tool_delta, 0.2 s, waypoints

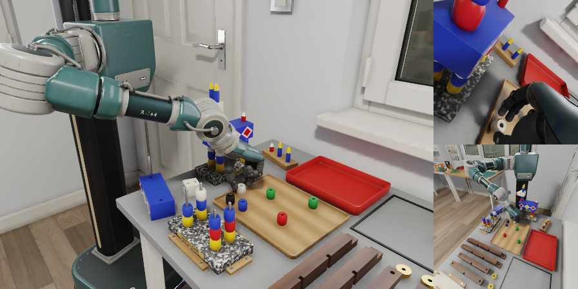R 55 421 700, 1 100 1, 80 -1 60, 23, tips 15 28 124, 24 66 125, 6 66 125, -10 40 66, -22 39 59. Camera 457, 0 41 91, 100 1 0

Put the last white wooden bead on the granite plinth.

R500500510500500501493t500504500i500496500m500495500l500500500
